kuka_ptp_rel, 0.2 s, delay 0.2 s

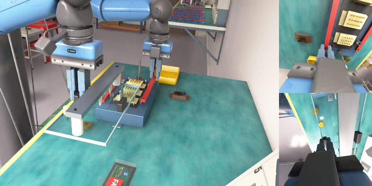R joints 8 -16 127 0 -111 -99, 322 -249 162, 0 0 -100, 100 3 0, 11. L joints -14 -1 98 0 -97 -74, 422 128 81, 0 0 -100, -100 -3 0, 11. Torso joints 822. Base. Camera 565 -693 425, -21 87 -45, 96 26 6

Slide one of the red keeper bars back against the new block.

R: PTP_REL {A1 0.01, A2 0.11, A3 -0.16, A4 0.00, A5 0.00, A6 -0.01}
R: GRIP(0.0)
L: PTP_REL {A1 -0.57, A2 -1.53, A3 0.11, A4 0.00, A5 1.38, A6 0.57}
L: GRIP(0.0)
